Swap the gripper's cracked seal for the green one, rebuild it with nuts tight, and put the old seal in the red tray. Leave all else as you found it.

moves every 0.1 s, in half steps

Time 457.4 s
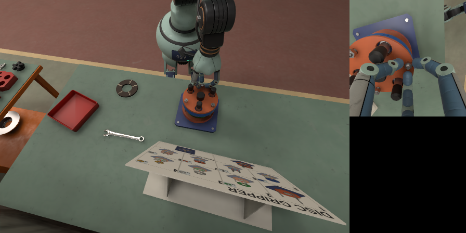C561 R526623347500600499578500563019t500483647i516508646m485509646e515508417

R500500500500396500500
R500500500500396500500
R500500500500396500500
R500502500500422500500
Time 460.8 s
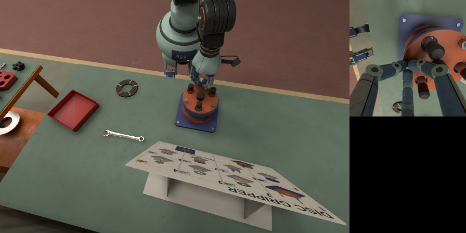C561 R526623347500600499438499421004t500490646i509504645m492504645e515508416

R501504498500606500500
R498504499500606500500
R498504499500604500500
R501504498500604500500
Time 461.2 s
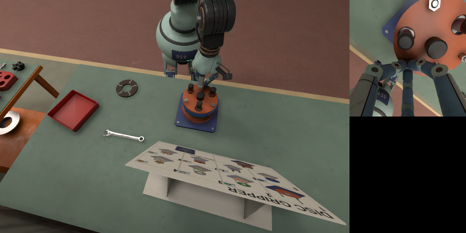C561 R526623347500600500400500499004t500490646i509504645m492504645e515508416

R501504498499604502500
R499504497499604502500
R498504499500604500500
R500504500498604499500
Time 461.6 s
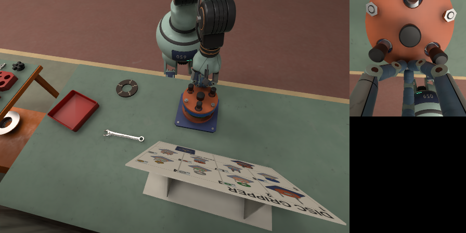C561 R526623347500600500422500562004t500490646i508503645m493507645e515508416

R500504500500602500500t500503499
R500504500500576500500t500502499i499500499m501498499
R501504498500536500500t500499500i500501500m499500500
Rt500497500i502501500m497500500
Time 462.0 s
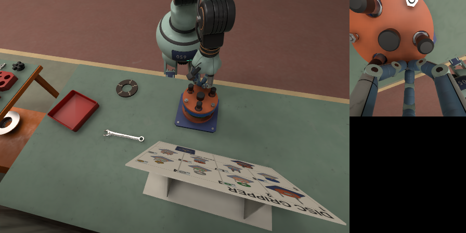C561 R526623347500600499465501594005t500489646i509504645m494508645e515508416

Rt500495500i503502500m495501501
Rt500496500i503502500
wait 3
Rt500499501i501501501m498500501
Ri502502502m497500501
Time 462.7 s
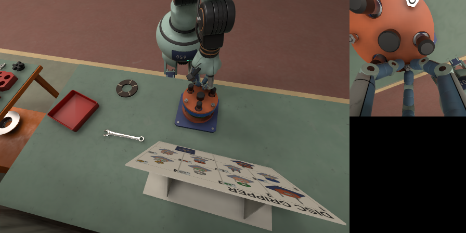C561 R526623347500600499465501594014t500484646i513506645m488509646e515508416

Rt500498501m497500501
Rt500499500i502502501
Rm498500500
R500488500
R500470500m499500500
